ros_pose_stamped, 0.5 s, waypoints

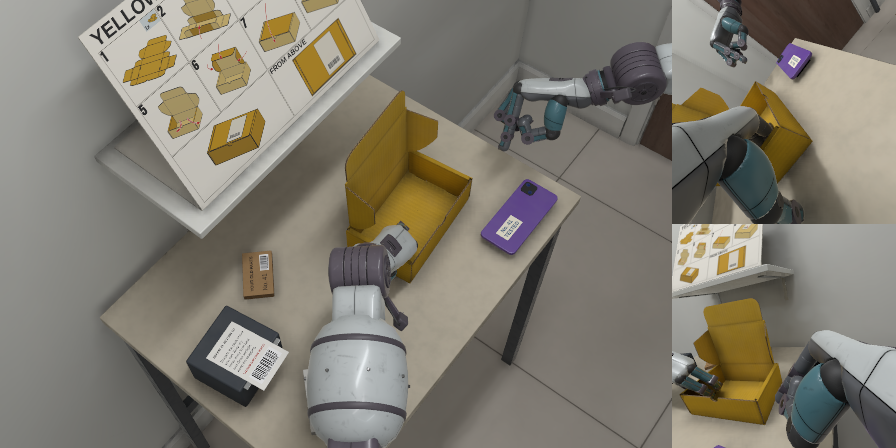R 742 -201 113, 8 72 -69, 98 8 20, 0, tips 29 54 100, 26 60 154, 9 54 93. L 790 117 27, 36 2 -93, -3 100 1, 72, tips 22 -10 153, 29 -101 155, 6 -106 154. Base. Camera 323 661 1338, 38 -37 -85, -75 -66 -5
right_pose: {position: {x: 0.7418, y: -0.2006, z: 0.1129}, orientation: {x: -0.595, y: -0.702, z: -0.326, w: 0.217}}
right_gripper: {position: 0.0000}
right_thumb: {thumb_x: 0.0292, thumb_y: 0.0545, thumb_z: 0.0998}
right_index: {index_x: 0.0258, index_y: 0.0597, index_z: 0.1536}
right_middle: {middle_x: 0.0086, middle_y: 0.0543, middle_z: 0.0933}
left_pose: {position: {x: 0.7901, y: 0.1168, z: 0.0270}, orientation: {x: -0.012, y: 0.983, z: 0.007, w: 0.183}}
left_gripper: {position: 0.0725}
left_thumb: {thumb_x: 0.0216, thumb_y: -0.0105, thumb_z: 0.1532}
left_index: {index_x: 0.0295, index_y: -0.1010, index_z: 0.1550}
left_middle: {middle_x: 0.0059, middle_y: -0.1057, middle_z: 0.1544}
base: {forward: 0.0000, left: 0.0000, turn_left: 0.000}

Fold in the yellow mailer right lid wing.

right_pose: {position: {x: 0.8139, y: -0.1804, z: 0.1220}, orientation: {x: -0.598, y: -0.678, z: -0.323, w: 0.280}}
right_thumb: {thumb_x: 0.0297, thumb_y: 0.0547, thumb_z: 0.0993}
right_index: {index_x: 0.0258, index_y: 0.0586, index_z: 0.1533}
right_middle: {middle_x: 0.0086, middle_y: 0.0543, middle_z: 0.0934}
left_pose: {position: {x: 0.7918, y: 0.1164, z: 0.0033}, orientation: {x: -0.006, y: 0.984, z: 0.037, w: 0.175}}
left_gripper: {position: 0.0818}
left_thumb: {thumb_x: 0.0218, thumb_y: -0.0105, thumb_z: 0.1532}
left_index: {index_x: 0.0344, index_y: -0.1208, index_z: 0.1540}
left_middle: {middle_x: 0.0059, middle_y: -0.1055, middle_z: 0.1544}
base: {forward: 0.0001, left: 0.0000, turn_left: 0.000}
